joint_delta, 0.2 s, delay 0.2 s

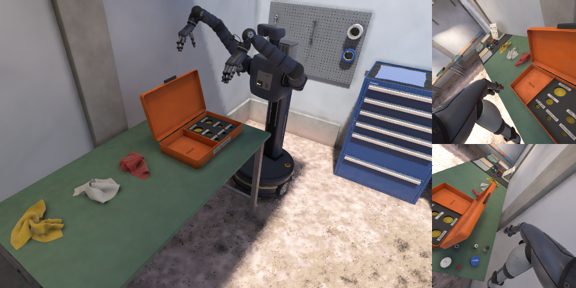R joints -11 136 38 80 122 -78 19, 501 -349 1247, 0 0 -100, 100 0 0, 96, tips 15 -12 123, 23 106 124, 6 106 125, -10 40 70, -22 38 63. L joints 123 24 -78 68 83 -98 44, 597 129 1217, 0 0 -100, -100 0 0, 96, tips 15 12 123, 21 -106 124, 4 -106 125, -13 -107 122, -28 -104 102. Torso joints 567. Base. Camera 1666 1096 1803, -57 -58 -58, -71 70 1

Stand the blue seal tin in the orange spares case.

R530466475524473491506500t500500500i499500500m499500500r500500496l501500497 L501499500500500499501500 B500500500
